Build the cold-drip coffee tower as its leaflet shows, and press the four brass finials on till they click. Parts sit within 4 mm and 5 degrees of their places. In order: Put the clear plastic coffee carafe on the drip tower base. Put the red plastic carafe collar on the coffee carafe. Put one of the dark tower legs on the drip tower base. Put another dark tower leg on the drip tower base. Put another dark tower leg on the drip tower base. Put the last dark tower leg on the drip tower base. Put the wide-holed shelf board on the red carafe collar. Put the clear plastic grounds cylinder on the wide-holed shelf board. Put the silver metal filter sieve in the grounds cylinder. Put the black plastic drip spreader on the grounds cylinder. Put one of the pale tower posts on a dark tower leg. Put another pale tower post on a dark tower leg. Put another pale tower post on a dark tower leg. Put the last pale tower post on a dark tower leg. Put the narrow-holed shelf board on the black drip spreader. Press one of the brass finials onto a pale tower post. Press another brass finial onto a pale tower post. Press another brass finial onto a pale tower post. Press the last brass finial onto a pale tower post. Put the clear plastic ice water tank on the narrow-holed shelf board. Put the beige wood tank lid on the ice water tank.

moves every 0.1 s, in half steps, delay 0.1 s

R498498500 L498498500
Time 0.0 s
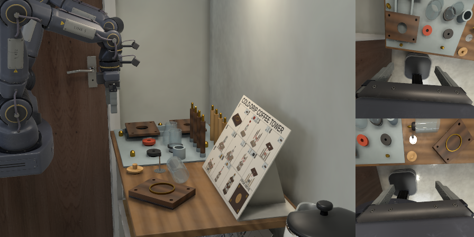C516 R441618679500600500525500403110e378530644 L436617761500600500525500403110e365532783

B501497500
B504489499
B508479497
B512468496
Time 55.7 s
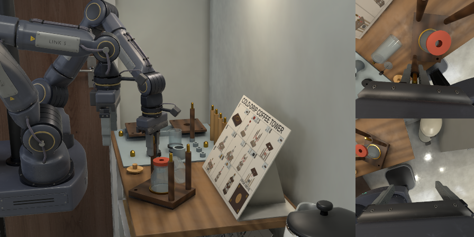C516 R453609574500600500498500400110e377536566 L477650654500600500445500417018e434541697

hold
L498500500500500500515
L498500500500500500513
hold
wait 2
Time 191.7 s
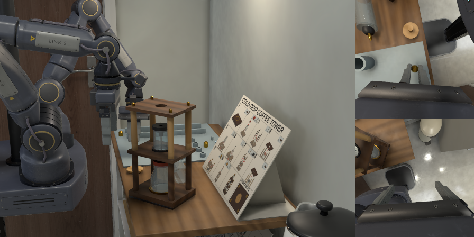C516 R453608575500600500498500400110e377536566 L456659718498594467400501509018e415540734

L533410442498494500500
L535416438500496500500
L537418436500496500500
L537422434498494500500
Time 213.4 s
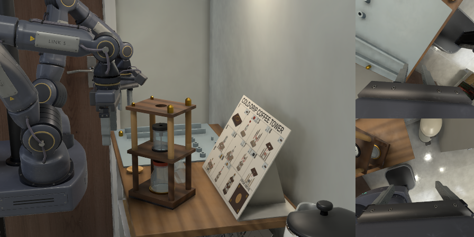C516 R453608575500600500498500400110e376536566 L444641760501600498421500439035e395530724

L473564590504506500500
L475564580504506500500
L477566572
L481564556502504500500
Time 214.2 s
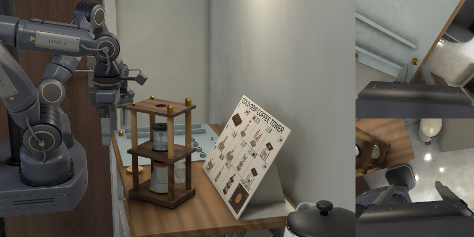C516 R453608575500600500498500400110e377536566 L436667785500600500417500444035e417545741

hold
hold
hold
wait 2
L500498496
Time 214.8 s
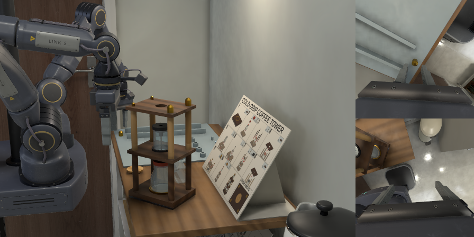C516 R453608575500600500498500400110e377536566 L436668785500600500417500444035e418546742

hold
hold
hold
L500514498
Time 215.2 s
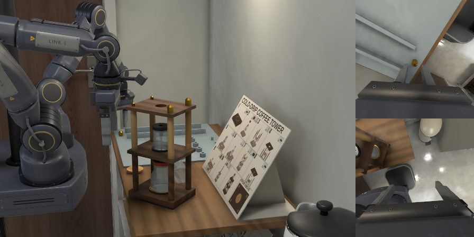C516 R453608575500600500498500400110e377536566 L436668784500600500417500444035e418546742

L502530496
L502534496
L502528496
L500520498
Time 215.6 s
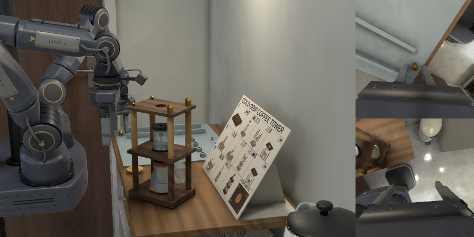C516 R453608575500600500498500400110e377536566 L437674784500600500417500444035e420549744

L498512500
hold
hold
L498498498500500500474
Le506502496
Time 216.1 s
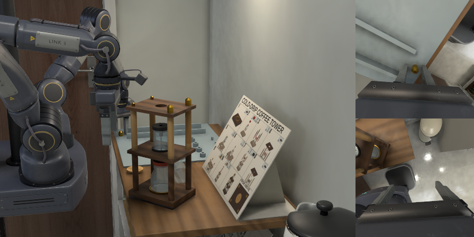C516 R453608575500600500498500400110e377536566 L437676784500600500417500444035e421551746

hold
hold
hold
hold
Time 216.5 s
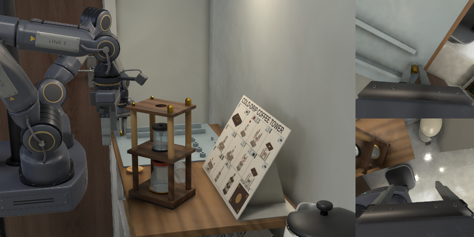C516 R453608575500600500498500400110e377536566 L437676784500600500417500444018e422551745

L498496500
L500480498
L502458494
L506436476
L512424454
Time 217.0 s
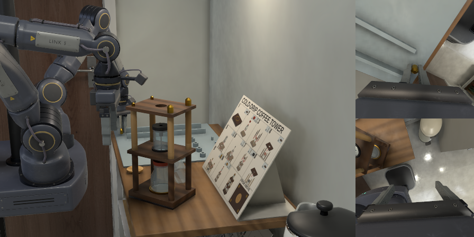C516 R453608575500600500498500400110e377536566 L437672783500600500417500444018e420548743

L519422436
L521422426
L523428420e451454440
L525430416e444462447
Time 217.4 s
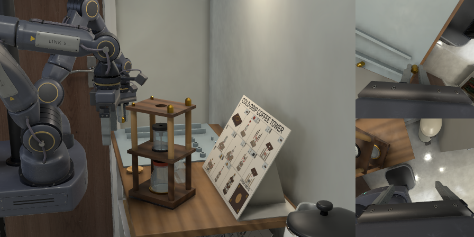C516 R453608575500600500498500400110e377536566 L441656771500600500417500444018e411537730

L525434416e440470461
L525436416498498500500
L525436412
L527438412
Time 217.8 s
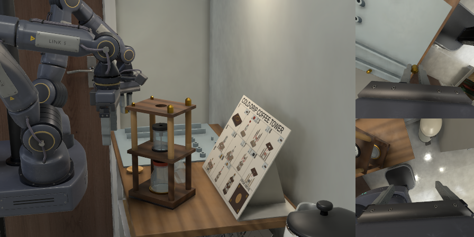C516 R453608575500600500498500400110e377536566 L447641753500600500418500443018e398530721

L527440412
L527440410
L527442410500498500500
L527444410
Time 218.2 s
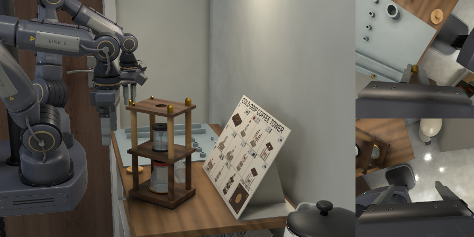C516 R453608575500600500498500400110e377536566 L453628733500600500418500443018e386528722

L529444408
L527446410
L527448408
L527448408e522492462
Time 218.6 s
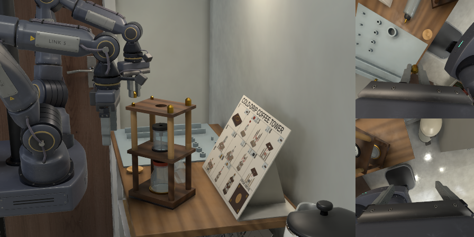C516 R453608575500600500498500400110e377536566 L459615714500600501418500442018e386528720

L529448406
L529450406498498500500
L529452406
L529452404
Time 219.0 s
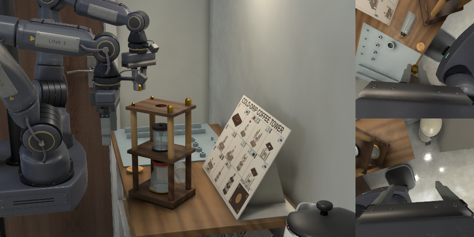C516 R453608574500600500498500400110e377536566 L465604694500600500419500442018e391526711

L529456404500500500500
L529460402
L527468406
L527474410e535510434
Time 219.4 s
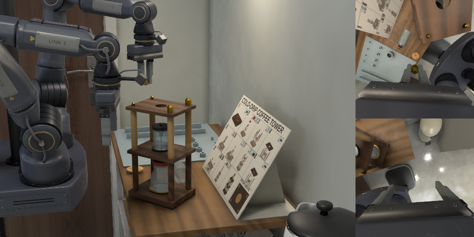C516 R453609574500600500498500400110e377536566 L472595672500600500419500441018e399526699

L523490422
L517506440
L508520468
L502528490
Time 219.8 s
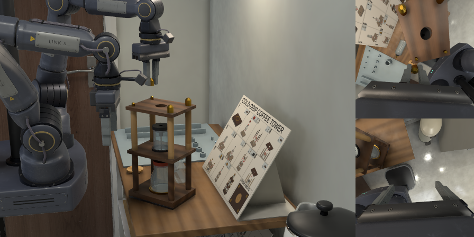C516 R453609574500600500498500400110e377536566 L477593655500600501419500441018e406529687

L498524500
L498512502
L498506502
hold
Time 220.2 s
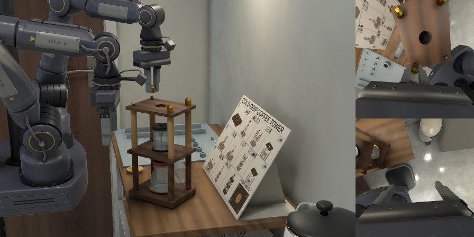C516 R453609574500600500498500400110e377536566 L478597653500600500419500441018e407529686

L498500502
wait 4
L496500504
hold
L498498504
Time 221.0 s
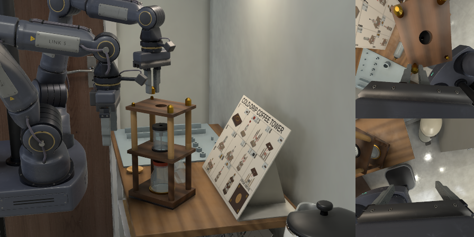C516 R453609574500600500498500400110e377536566 L477598654500600500419500441018e407529686

hold
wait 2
L496504500
L496508500
L498510500
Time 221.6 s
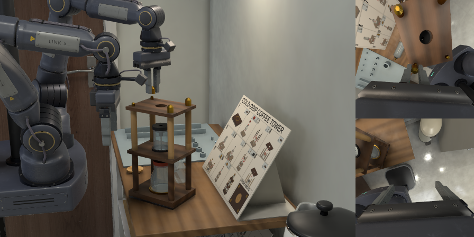C516 R453609574500600500498500400110e377536566 L477598654500600500419500441018e407529686

L498510500
L498510500
L498508502
L498508502
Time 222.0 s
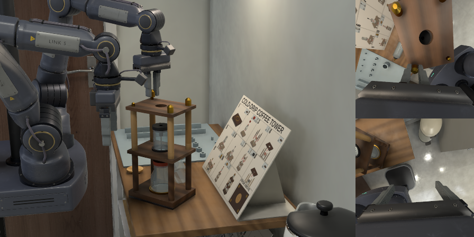C516 R453609574500600500498500400110e377536566 L477601653500600500419500441018e407529686

L498508502
L498510502
L498508502
L498504502
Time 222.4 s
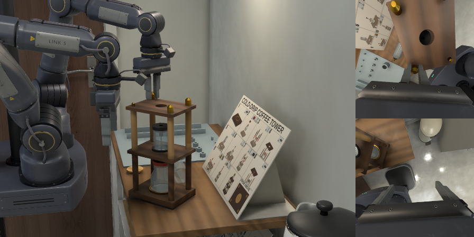C516 R453609574500600500498500400110e377536566 L477603653500600500419500441018e407529685

L498502502
hold
hold
L498498502
hold
hold
hold
L498500502500500500514
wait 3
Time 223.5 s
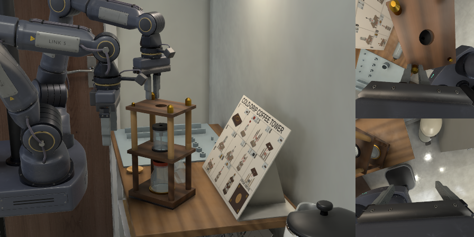C516 R453608574500600500498500400110e377536566 L477603653500600500419500441020e407529685

L498498502
hold
L498492502
L498474502
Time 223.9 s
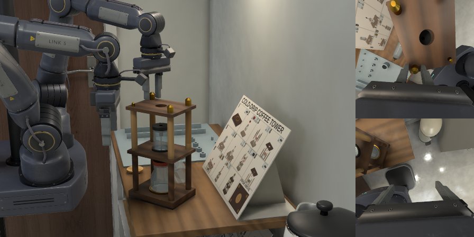C516 R453609574500600500498500400110e377536566 L477603654500600500419500441032e407529685

L498458504
L498452506
L498460520
L498474548500498500500
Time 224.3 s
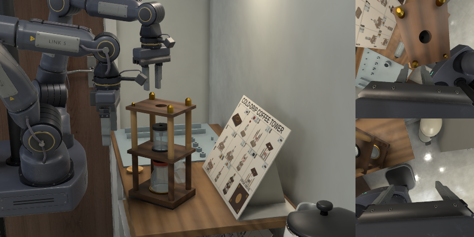C516 R453609574500600500498500400110e377536566 L477594654500600500419500441032e407529687

L497488576
L497504598500498500500
L499516606500498500504
L499524610500498500500
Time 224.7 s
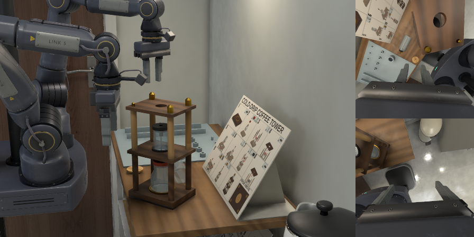C516 R453609574500600500498500400110e377536566 L477593671500600500420500440032e404528695

L497530608500498500500e488498538
L499532606500498500500e492500532
L499534604500496500500e496502530
L497536604
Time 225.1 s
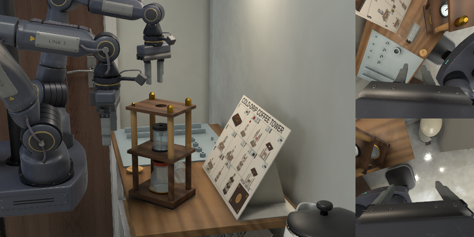C516 R453609574500600500498500400110e377536566 L478600694500600499421499439036e401527704

L497538606
L499538606502498500500
L499540604502496500503
L497542602500496500500
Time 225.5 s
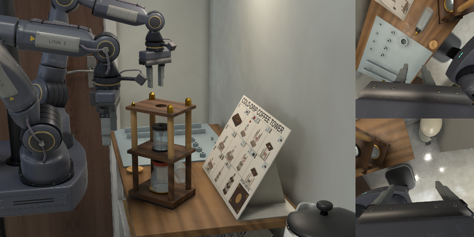C516 R453608575500600500498500400110e377536566 L477608717499600500422499437036e402528710

L497542602500496498500
L499542602500496498500
L499544600502496500503e540514514
L499546600502496500496e546518516
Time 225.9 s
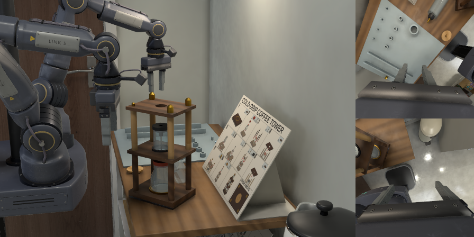C516 R453608575500600500498500400110e377536566 L477618739499600499424499435039e408530715

L499546600e546524524
L499546602500498498500e546530532
L497548598500496498506e548534536
L497550600
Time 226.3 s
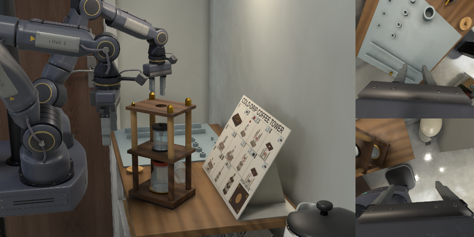C516 R453609575500600500498500400110e377536566 L477628761499600499425499434037e418535720

L499550596502498500500
L499552596502496500500
L499554594
L497556594500498498500
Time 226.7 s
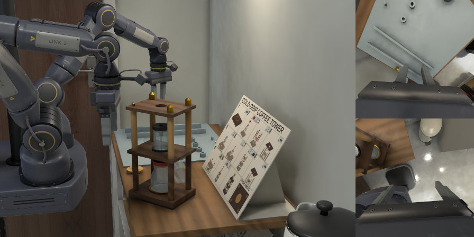C516 R453608575500600500498500400110e376536566 L477640782499600500427499432035e428545730

L497558592500498498500
L499560588
L499564582502498500500
L499564572502496500500
